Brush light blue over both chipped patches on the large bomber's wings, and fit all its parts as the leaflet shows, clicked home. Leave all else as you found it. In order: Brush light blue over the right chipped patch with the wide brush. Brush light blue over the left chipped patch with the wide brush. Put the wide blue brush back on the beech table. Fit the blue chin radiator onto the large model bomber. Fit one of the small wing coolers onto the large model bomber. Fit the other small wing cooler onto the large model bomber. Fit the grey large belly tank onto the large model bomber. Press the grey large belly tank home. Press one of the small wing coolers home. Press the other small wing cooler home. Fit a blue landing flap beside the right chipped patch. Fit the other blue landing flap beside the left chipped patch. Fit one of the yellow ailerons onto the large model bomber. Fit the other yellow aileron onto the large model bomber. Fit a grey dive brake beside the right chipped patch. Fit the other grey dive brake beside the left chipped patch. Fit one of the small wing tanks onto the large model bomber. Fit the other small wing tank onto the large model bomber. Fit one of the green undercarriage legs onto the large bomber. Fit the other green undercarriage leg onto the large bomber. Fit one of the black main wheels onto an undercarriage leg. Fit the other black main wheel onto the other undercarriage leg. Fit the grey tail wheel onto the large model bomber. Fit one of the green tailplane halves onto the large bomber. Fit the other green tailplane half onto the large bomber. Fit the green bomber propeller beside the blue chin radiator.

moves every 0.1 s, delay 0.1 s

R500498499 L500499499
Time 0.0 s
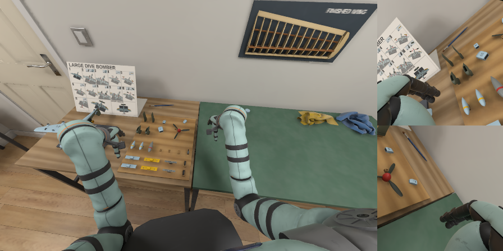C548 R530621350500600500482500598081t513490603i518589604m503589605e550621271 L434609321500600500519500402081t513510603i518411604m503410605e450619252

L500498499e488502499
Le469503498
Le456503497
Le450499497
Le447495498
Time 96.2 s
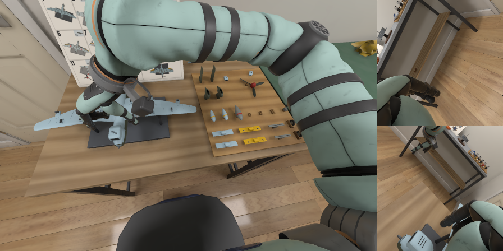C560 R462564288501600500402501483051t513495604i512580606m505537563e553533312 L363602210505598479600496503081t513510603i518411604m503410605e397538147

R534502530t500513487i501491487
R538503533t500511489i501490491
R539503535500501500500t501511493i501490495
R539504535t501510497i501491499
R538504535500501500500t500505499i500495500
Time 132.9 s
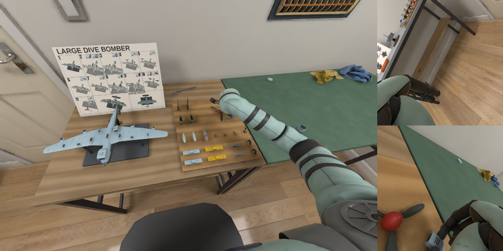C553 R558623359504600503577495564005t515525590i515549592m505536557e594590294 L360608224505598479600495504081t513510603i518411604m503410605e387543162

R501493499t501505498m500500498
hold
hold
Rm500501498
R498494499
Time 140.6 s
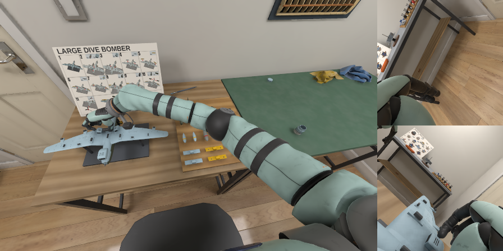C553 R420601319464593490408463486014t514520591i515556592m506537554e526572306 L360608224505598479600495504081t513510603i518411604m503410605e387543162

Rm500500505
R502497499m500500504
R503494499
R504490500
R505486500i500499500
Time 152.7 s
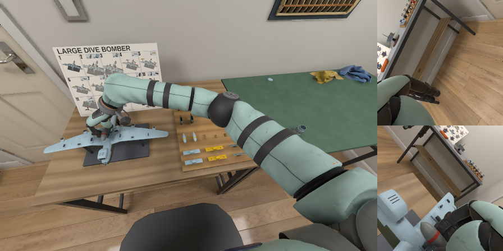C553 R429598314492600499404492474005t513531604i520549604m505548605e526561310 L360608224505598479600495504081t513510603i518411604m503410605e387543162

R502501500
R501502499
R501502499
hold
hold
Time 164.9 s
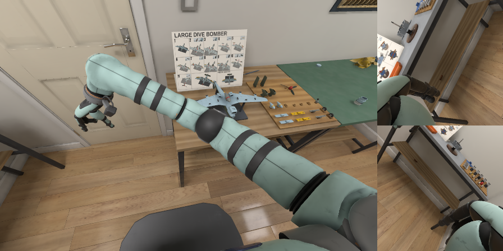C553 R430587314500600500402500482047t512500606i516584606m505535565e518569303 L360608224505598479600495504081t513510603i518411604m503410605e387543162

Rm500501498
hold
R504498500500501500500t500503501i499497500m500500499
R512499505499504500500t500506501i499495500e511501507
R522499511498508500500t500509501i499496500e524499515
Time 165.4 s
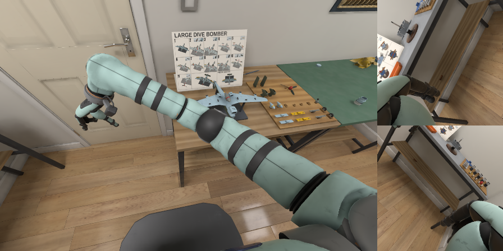C553 R431587314500600500401500483056t513491604i513583606m505537562e518569303 L360608224505598479600495504081t513510603i518411604m503410605e387543162

R532499516498512500500i500500499e537494521
R540499520497515500500t500505500i500502499e544494520
R545500523496517500500t500505500i500503498
R547500523495518500500t500505500i500508498
R547500524495518500500t500505500
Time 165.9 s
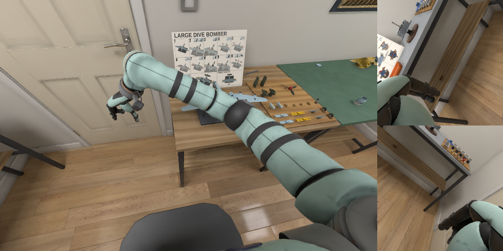C553 R450588324499600495401499510043t513501605i513577607m505536562e538569312 L360608224505598479600495504081t513510603i518411604m503410605e387543162

R547500525496518500500t500504500
R547500525496519501500t500504500
R547500524496519501500t500504500
R547500524496518501500
R548500524496518502500t500503500e537505494
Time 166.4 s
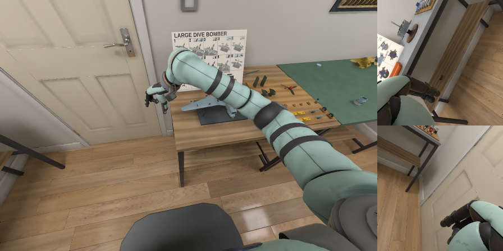C553 R475588338494599489410499544041t513507605i513584606m505536562e562571314 L360608224505598479600495504081t513510603i518411604m503410605e387543161

R547500523496518502500t500503500e535505492
R547500524497518502500e534501491
R547500524497518502500t500502500e533500490
R547500523497518502500t500502500e531500489
R547500523498518502500e529499488
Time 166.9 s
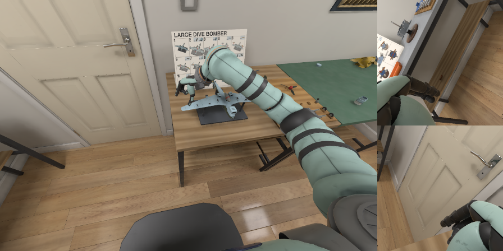C553 R500588351484598486431499572037t513510605i513584605m505536562e583572309 L360608224505598479600495504081t513510603i518411604m503410605e387543161

R547500524498519503500t500502500e527498487
R547500523498519503500t500502500e525499486
R547500523498518503500
R547501523498518503500t500502500
R544501521499518503500
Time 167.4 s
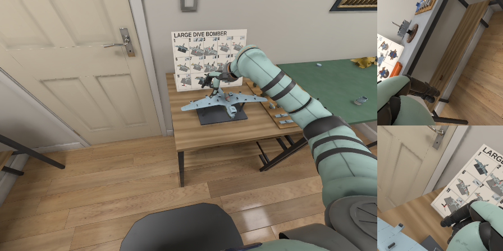C553 R525589365474596489460500592035t513512605i513584605m505536562e597572302 L360608224505598479600495504081t513510603i518411604m503410605e387543162

R535502517500516503500
R525504512500513502500t500498500i501500500
R515509508500507501500t500502500i500495501m500500499
R507511504t500499500i500499500m500501500
R503507501t500501500i500499499
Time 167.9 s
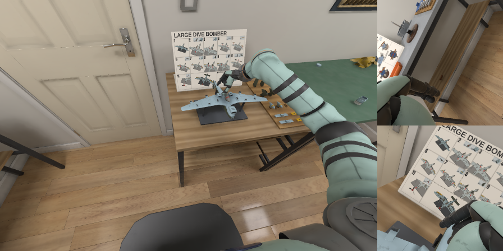C553 R539593373468594494481500598032t513513605i513579607m505536562e603572298 L360608224505598479600495504081t513510603i518411604m503410605e387543162

Rt500501500i500502499m500500501
R500499499i500502498
Rt500502500i500503498
Rt500503500
Ri500499499
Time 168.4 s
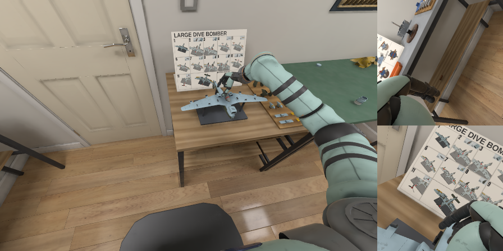C553 R540595373468595494481500598031t513515605i513579606m505537563e603573297 L360608224505598479600495504081t513510603i518411604m503410605e387543162

R500498499t500503500i500495500
R499498499t500503500i500494500
Ri500494500
Rt500502500i500495500
Rt500503500i500494500
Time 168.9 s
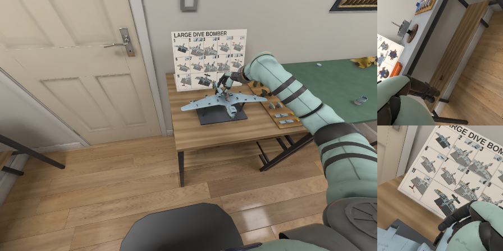C553 R539594373468595494481499598024t513518605i513573605m505537563e603573297 L360608224505598479600495504081t513510603i518411604m503410605e387543162

Ri500494500
Rt500503500i500495500
Rt500503500i500495500
Rt500504500i500495500
Rt500504500i500495500
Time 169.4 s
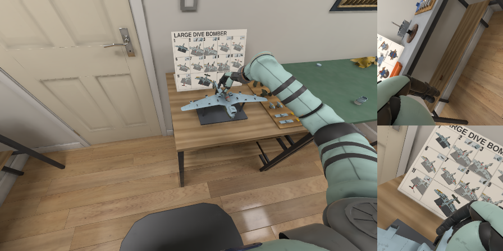C553 R539594373468595494481499598016t513522605i513565605m505537563e603573297 L360608224505598479600495504081t513510603i518411604m503410605e387543161

Rt500504500i500495500
Rt500504500i500495500
Rt500504500i500496500
Rt499504500i499495500
Rt499504500i499495500
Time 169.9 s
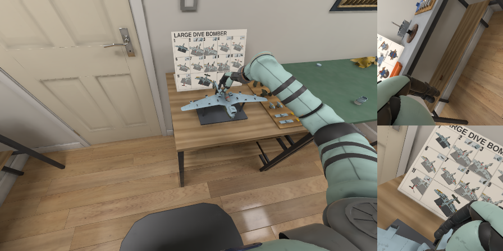C553 R539594373468595494481499598007t513528605i513559605m505536563e603573297 L360608224505598479600495504081t513510603i518411604m503410605e387543162

Rt500505500i500495500
Rt500505500i500495500
Rt500505500i500495500
Rt500505500i500495500
R500499499i501494500
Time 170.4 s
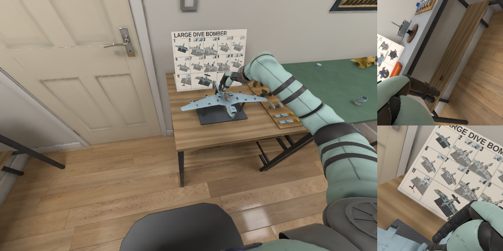C553 R539594373468595494481499598000t513534605i513552606m505536563e603573297 L360608224505598479600495504081t513510603i518411604m503410605e387543161

R500501499499501500500i501494500
R500503499i501494500
R500503499i501494499
R499503499t501505498i501494498m500500499
R499502499t501508497i501492497m500500498
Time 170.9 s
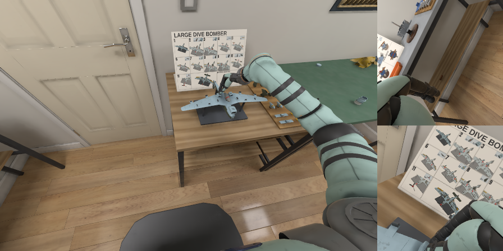C553 R539596373468595494482500598000t513535605i514545606m505536563e603574297 L360608224505598479600495504081t513510603i518411604m503410605e387543161

R499502498t501513495i502489495m500500497
R499503499i502490496m500500497
Rt501511496m500500497
Rm500500497
R499503500
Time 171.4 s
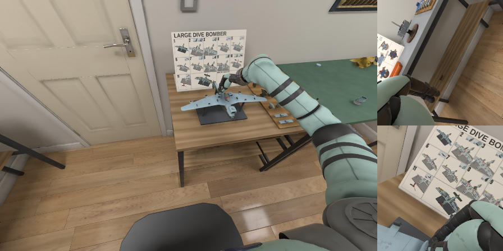C553 R539597374468594494482500598000t512537604i515544605m505537558e602574298 L360608224505598479600495504081t513510603i518411604m503410605e386543162

Rm500500497
hold
R500502500t502512495i501489495m500500498
R501498500t502513495i501488495m500500498
R502495500m500500498
R503492500m500501498
R505489499501500499500
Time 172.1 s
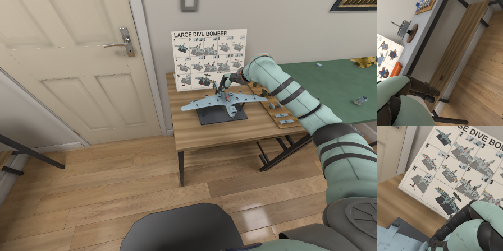C553 R539596373468595493482501598000t512538604i515544605m505537554e603573297 L360608224505598479600495504081t513510603i518411604m503410605e387543161

R507487499501500497500
R507489500501500493500
R505493500502500488500
R504496500503500485500
R505497500503500483500
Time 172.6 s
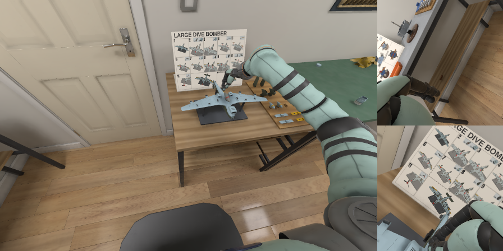C553 R542591374481598496482500598000t512538604i515545605m505538553e603569299 L360608224505598479600496504081t513510603i518411604m503410605e387543162

R506496500503500482500
R506496500504500482500
R505498500504500482500
R505499500503500483500
R504499500503500484500
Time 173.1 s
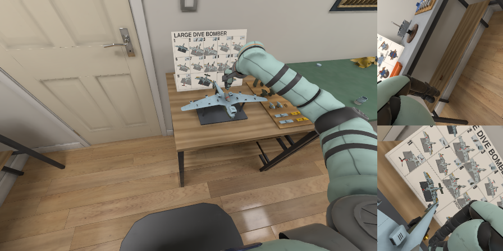C553 R546591375515599503482500598000t512538604i515545605m505538553e600564303 L360608224505598479600496504081t513510603i518411604m503410605e387543162

R504499500502500486500
R505503500502500490500
R508510500
R508509500
R505504500
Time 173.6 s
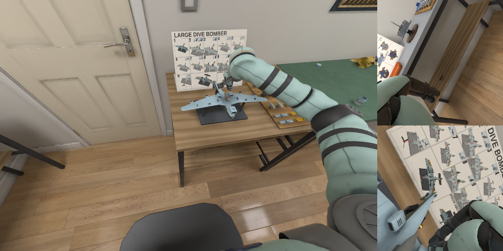C553 R550594375532594506482500598000t512538604i515545605m505538553e598564304 L360608224505598479600495504081t513510603i518411604m503410605e387543161

hold
hold
hold
R501500499500499500500t502511496i501488496
R502502499i501489496
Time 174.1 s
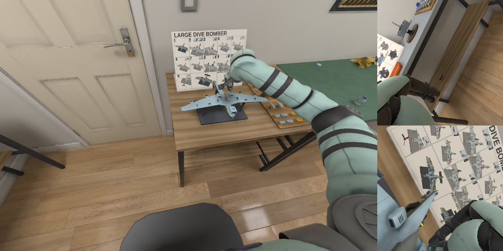C553 R550594375532595506482500598000t512538604i515545605m505538553e598564304 L360608224505598479600495504081t513510603i518411604m503410605e387543161

R502503499t502510496
R502503499
R502503499i501490496
R502502499
R502502499
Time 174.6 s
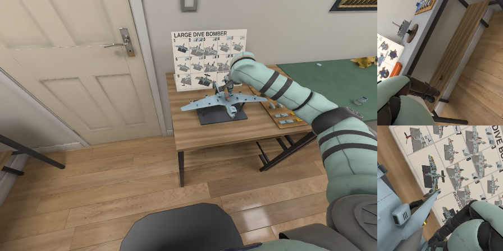C553 R551597375532594506481500598000t512537604i515544606m505538553e599565303 L360608224505598479600495504081t513510603i518411604m503410605e387543162

R502503500i500490496
Rt502509497i500490496
hold
Ri501490496
R503503500
hold
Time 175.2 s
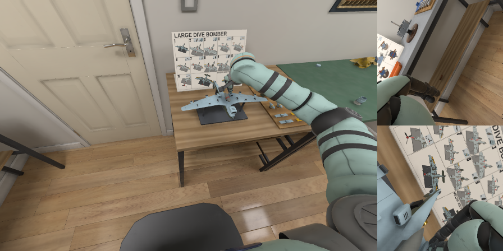C553 R551597376532594506481500598000t511538604i514545606m505538553e599566304 L360608224505598479600495504081t513510603i518411604m503410605e387543162

R502500500
R501497499
R500493499
R499490499
R497488498
R496488497
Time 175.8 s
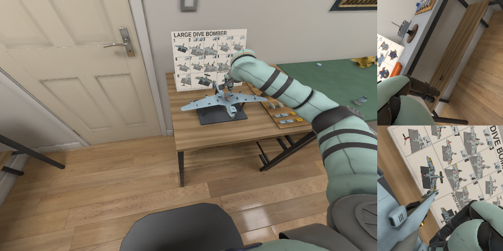C553 R550594375532594506481500598000t511537604i514545606m505538553e598564304 L360608224505598479600496504081t513510603i518411604m503410605e387543161

R498492498
hold
hold
hold
Re498505500
R500498499e493516500
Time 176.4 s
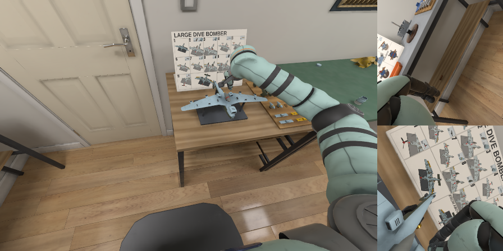C553 R549592375532595506481500598000t511537604i514544606m505538553e598563304 L360608224505598479600495504081t513510603i518411604m503410605e387543161

Re488527499
Re484532498
Re481532497
Re481527497
hold
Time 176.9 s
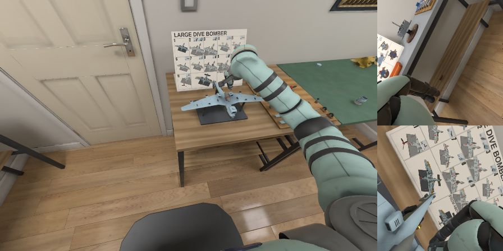C553 R549592375532595506481500598000t511537604i514544606m505538553e591577303 L360608224505598479600495504081t513510603i518411604m503410605e387543161

hold
hold
R507491498
R515485497
R528491495500500503500t502504498i501496498m500500502
